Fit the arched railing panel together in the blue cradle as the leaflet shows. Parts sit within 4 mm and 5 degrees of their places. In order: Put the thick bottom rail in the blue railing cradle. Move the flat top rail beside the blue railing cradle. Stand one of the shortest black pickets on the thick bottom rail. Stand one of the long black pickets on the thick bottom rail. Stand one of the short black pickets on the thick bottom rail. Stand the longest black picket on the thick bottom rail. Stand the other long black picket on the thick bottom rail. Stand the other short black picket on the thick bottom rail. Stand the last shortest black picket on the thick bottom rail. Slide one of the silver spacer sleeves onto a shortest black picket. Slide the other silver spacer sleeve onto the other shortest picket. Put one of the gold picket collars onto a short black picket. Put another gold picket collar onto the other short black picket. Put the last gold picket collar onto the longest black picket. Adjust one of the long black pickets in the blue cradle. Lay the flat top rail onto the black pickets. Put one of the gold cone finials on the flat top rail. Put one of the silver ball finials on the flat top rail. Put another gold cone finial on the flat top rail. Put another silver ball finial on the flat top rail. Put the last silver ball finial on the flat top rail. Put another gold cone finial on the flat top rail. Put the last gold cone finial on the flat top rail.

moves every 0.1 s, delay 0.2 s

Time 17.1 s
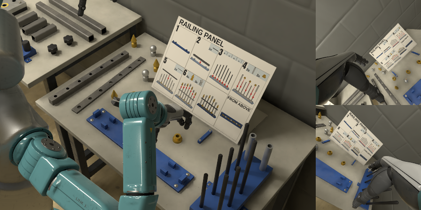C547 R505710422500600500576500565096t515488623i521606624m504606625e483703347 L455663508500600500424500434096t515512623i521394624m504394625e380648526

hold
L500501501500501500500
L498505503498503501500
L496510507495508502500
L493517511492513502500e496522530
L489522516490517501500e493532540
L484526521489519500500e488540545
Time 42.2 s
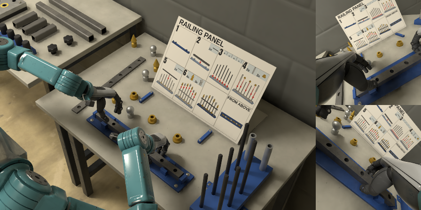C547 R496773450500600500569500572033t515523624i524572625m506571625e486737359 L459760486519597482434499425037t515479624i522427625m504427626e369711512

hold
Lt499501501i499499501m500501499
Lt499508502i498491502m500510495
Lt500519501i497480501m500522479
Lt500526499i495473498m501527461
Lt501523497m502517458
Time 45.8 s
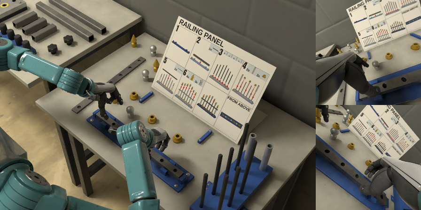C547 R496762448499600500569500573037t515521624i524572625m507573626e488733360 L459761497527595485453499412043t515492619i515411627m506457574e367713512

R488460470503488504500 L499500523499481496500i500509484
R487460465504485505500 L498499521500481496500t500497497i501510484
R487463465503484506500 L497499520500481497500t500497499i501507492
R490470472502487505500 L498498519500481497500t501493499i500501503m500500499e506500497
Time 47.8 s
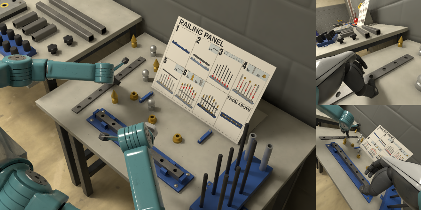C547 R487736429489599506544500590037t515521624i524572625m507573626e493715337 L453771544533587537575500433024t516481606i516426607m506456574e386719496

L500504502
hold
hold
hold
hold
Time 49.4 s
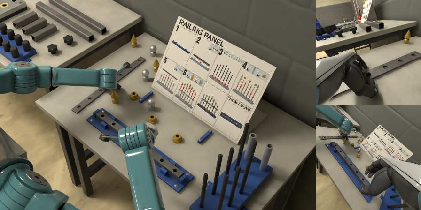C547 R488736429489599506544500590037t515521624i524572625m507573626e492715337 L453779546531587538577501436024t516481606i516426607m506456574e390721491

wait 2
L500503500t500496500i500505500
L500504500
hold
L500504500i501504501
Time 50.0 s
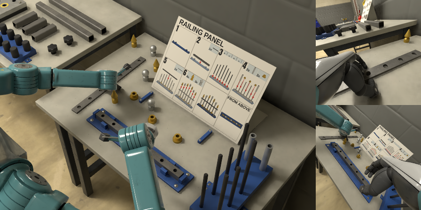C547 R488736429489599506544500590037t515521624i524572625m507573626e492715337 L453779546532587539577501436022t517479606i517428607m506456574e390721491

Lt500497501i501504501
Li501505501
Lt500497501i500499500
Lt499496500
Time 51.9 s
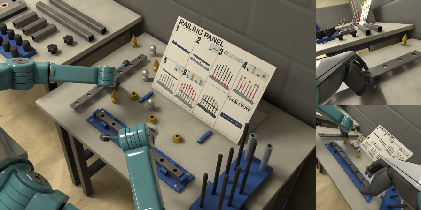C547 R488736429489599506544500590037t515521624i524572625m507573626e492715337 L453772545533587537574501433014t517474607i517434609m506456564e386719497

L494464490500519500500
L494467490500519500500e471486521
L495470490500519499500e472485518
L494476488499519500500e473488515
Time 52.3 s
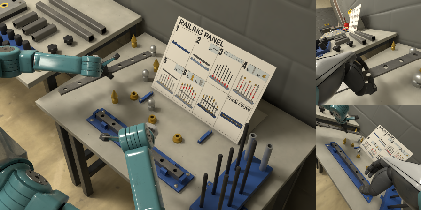C547 R488736429488599506544500590037t515521624i524572625m507573626e492715337 L450757540542587527552501415014t517474607i518434609m506455563e370714510

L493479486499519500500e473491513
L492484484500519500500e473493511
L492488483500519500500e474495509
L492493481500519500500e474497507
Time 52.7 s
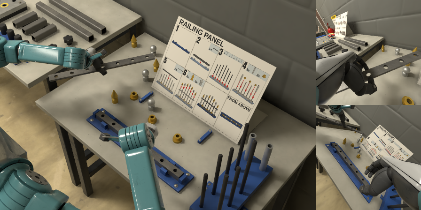C547 R488736429488599506544500590037t515521624i524572625m507573626e492715337 L448748535548587514527501404014t517474607i518434609m506455563e359711516

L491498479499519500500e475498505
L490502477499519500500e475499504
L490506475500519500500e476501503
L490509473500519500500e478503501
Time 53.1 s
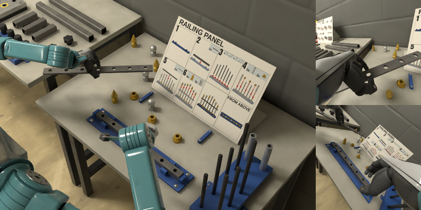C547 R488736429489599506544500590037t515521624i524572625m507573626e492715337 L445746526550587500500500400014t517474607i518434609m506455563e348710518

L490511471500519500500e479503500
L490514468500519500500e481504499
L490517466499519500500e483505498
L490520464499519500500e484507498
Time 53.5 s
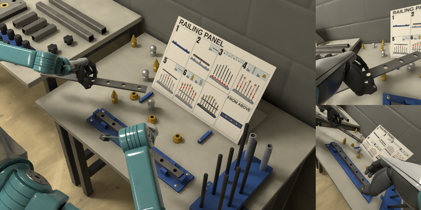C547 R488736429489599506544500590037t515521624i524572625m507573626e492715337 L440751514548587487472501404014t517474607i518434609m506455563e339712518

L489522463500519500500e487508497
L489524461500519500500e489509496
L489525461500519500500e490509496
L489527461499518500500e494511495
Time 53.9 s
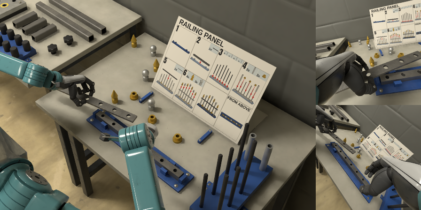C547 R488736429488599506544500590037t515521624i524572625m507573626e492715337 L436761498543587474447501415014t517474607i518434609m506455563e334715517

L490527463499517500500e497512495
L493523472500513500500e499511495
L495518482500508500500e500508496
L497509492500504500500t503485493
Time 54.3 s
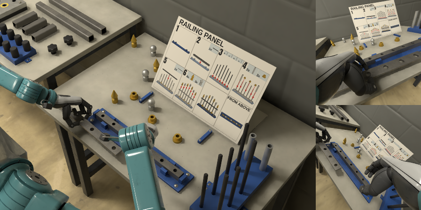C547 R488736429489599506544500590037t515521624i524572625m507573626e492715337 L431772482535586464427500431014t517474607i518434609m506455563e332721515

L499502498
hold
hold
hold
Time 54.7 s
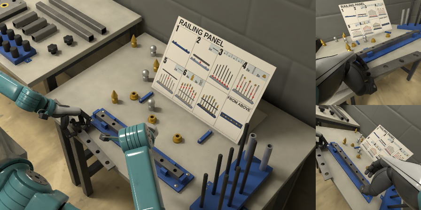C547 R488736429489599506544500590037t515521624i524572625m507573626e492715337 L430776479533586462424501435014t517474607i518434609m506455563e332722514

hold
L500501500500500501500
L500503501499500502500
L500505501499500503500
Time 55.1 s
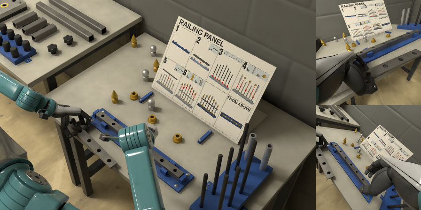C547 R488736429489599506544500590037t515521624i524572625m507573626e492715337 L431776479533586462424500435014t518474607i518434609m506455563e332722514

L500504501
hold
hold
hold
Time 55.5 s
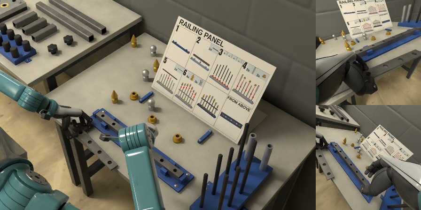C547 R488736429489599506544500590037t515521624i524572625m507573626e492715337 L431779479530587461424498435014t518474607i518434609m506455563e333722514

L500500500t501492497i501508497
Lt500499500i500501500
Lt500501500i500499500
Lt500502500i500498500
L500501500t500503500i500498499
Lt500503500i500497499
Lt499505500i499494500m500501504
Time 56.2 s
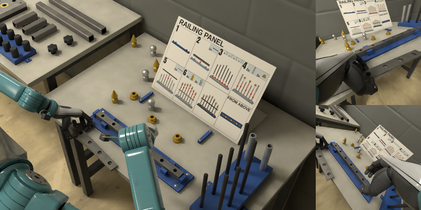C547 R488736429489599506544500590037t515521624i524572625m507573626e492715337 L431779479530587461424498435018t518476607i517432609m506455563e333722514

Lt499503499i499495500m500501507
Lt499501499m500501507
Lm500500506
Li500499500m500500504
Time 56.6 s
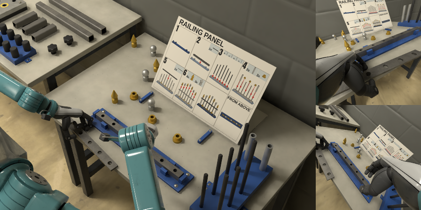C547 R488736429489599506544500590037t515521624i524572625m507573626e492715337 L431779479530587461424498435024t517480607i517427608m506457569e333722514

Lm500500503
hold
hold
R502489498501500504500t500505500i500495500m500494500 L500488500i499500500
R504477496503501508500 L499475500500501501500
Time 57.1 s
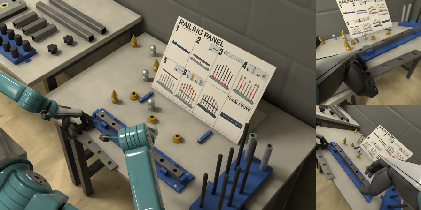C547 R488736429489599506544500590037t515521624i524572625m507573626e492715337 L431779479530587461424498435023t517480607i517426608m506457574e333722514

R506463494506503512500t500505500 L497465502501504501500
R507454492508504515500t501506499i500497500m500497499 L493462506502508502500e494468511
R508452490509504516500t500501500i500499500m500499500 L488458511504513503500e488459511
R509455490509505516500 L484456516506516503500e482455509
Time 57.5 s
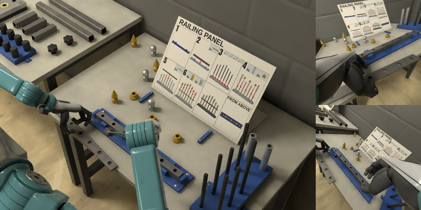C547 R489725427476596512547500588026t515526624i524567625m506567626e493709334 L430768480528588461422497438023t517480607i516426608m506457574e332714517

R511464489509506516500m500501500 L482457521508517503500
R513472489509508515500 L482459524509518503500
R514480488509510514500e489494478 L484461523509518503500
R514486488510511514500e488506483 L486463521508517503500
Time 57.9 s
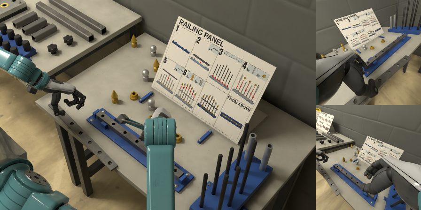C547 R492707423457586528554500584025t515527624i524567625m506567625e491704327 L423751487516592465410499457023t517480607i516426608m506457574e323697520

R515492488510512513500e488523491 L490471516507513502500
R516495487510512512500 L494480510505509501500
R516498486510513510500 L497490505503505501500
R516500487510513510500
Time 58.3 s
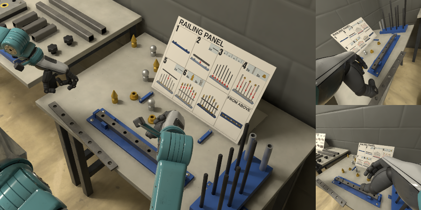C547 R498701419448571547567500574025t515527624i524567625m507567625e486712323 L417737495507596473403500477023t517480607i516426608m506457574e319689519

R516503487510513509500
R516505487510514508500
R516507487510515508500
R515509487511515507500
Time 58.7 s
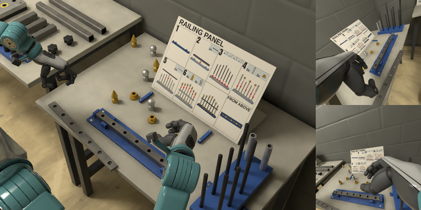C547 R505701414450555567580500560025t515527624i524567625m507567625e479727323 L417736496505597475402500480023t517480607i516426608m506457574e319688519

R514511486511515506500
R514513486511515505500
R513516486511515504500
R512519486510516504500
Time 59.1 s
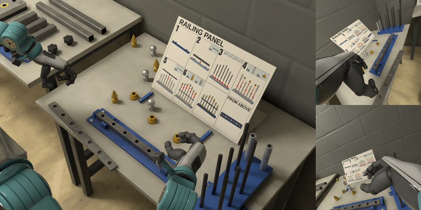C547 R512704409462538584591500541025t515527624i524567625m507567625e468740324 L417736496505597475402500480023t517480607i516426608m506457574e319688519

R510523486509517503500
R509526485509517502500
R508531485508517501500
R507535485507518501500
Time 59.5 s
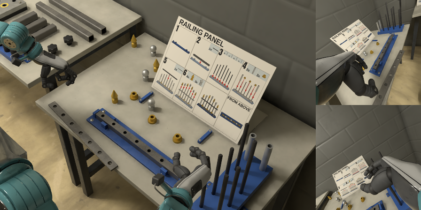C547 R517710404479525594598500522025t515527624i524567625m507567625e456749327 L417736496505597475402500480023t517480607i516426608m506457574e319688519

R506540485506519500500
R504544485504519500500e448515517
R503547485503519500500e451505505
R504547487502520500500e458499497
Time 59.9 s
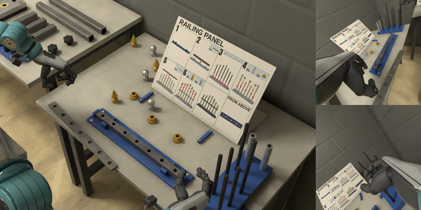C547 R521727397508514599600500492025t515527624i524567625m507567625e431760336 L417736496505597475402500480023t517480606i516426608m506457574e319689519

R505545490502519499500e467499502
R505541494502516499500e475502511
R506530501502512500500e486505519
R507518507501507500500e495507523
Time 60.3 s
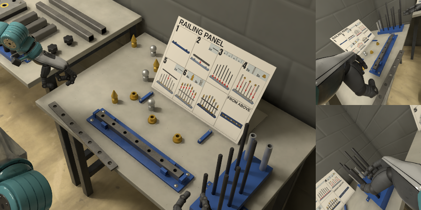C547 R524744392532511594595500468025t515527624i524567625m507567625e418760335 L417736496505597475402500480023t517480607i516426608m506457574e319689519

R508508514500504500500e503508526
R509502519e507508526
R509500520e509507524
R508500517e509505520
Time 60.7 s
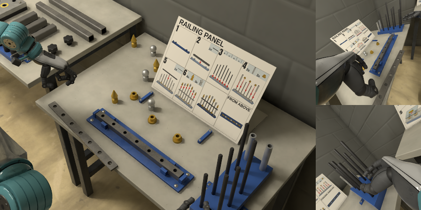C547 R527753395543509590590500457025t515527624i524567625m507567625e416763347 L417736496505597475402500480023t517480607i516426608m506457574e319689519

R505500510e505502512
Re502501505
hold
R500500500
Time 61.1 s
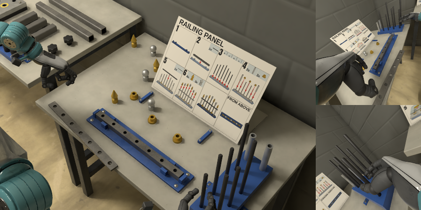C547 R530752401543509590590500456025t515527624i524567625m507567625e419765352 L417736496505597475402500480023t517480607i516426608m506457574e319689519

hold
Rt500505500i500495500m500495500
hold
Rt500505500i500495500m500495500
Rt500504500i500495500m500495500
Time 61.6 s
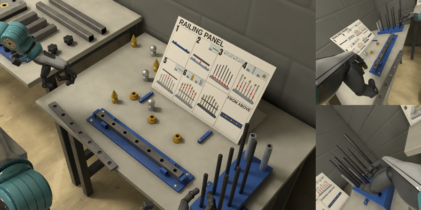C547 R530753401543509590590500456018t515530624i524563625m507564625e419765352 L417736496505597475402500480023t517480607i516426608m506457574e319689519

Rt500504500i500495500m500495500
Rt500504500i500495500m500495500
Rt499500500i500494500m500495500
Rt500505498i499498499m500498499
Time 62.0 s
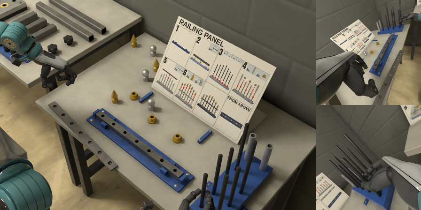C547 R530753401543509590590500456010t515533625i524558626m507558626e419765352 L417736496505597475402500480023t517480606i516426608m506457574e319689519

Rt501515495i498495497m499495497
Rt503524491i498492496m499492495
Rt503524491i498490496m499490495
Ri498489496
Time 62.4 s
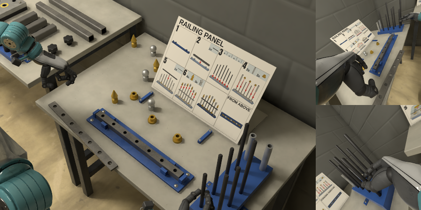C547 R530752401543509590590500456007t515535624i524557625m506557625e419765352 L417736496505597475402500480023t517480607i516426608m506457574e319689519

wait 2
R500490500
R500479500e505500501
R500471500
R499471500e509500500
